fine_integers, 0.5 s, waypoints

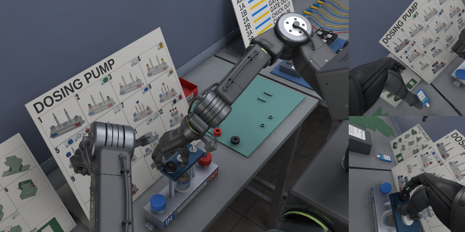R 447 84 171, 0 0 -100, 75 66 0, 42, tips 13 12 104, 20 68 105, 5 66 105, -8 34 55, -18 33 50. L 466 288 303, 0 0 -100, -99 15 0, 60, tips 13 11 103, 13 -87 104, 5 -37 62, -9 -34 56, -18 -33 50. Base. Camera -7 587 934, 50 -56 -66, -76 -65 -2
44727,8397,17139,-12970,-28606,14,4235,1281,1206,10430,2005,6762,10542,516,6639,10550,-802,3406,5512,-1787,3296,5013,46605,28778,30275,20414,-23861,17,6012,1274,1061,10321,1253,-8740,10435,486,-3681,6207,-853,-3395,5575,-1803,-3277,5012,0,0,0

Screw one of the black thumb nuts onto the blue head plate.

44959,8839,17174,-11069,-29388,39,4219,1353,1247,10435,1952,6570,10544,516,6739,10550,-804,3414,5478,-1772,3296,5017,46625,28928,30254,20408,-23844,37,5994,1262,1037,10329,1307,-8907,10423,485,-3680,6197,-858,-3313,5629,-1762,-3247,5033,-20,14,8
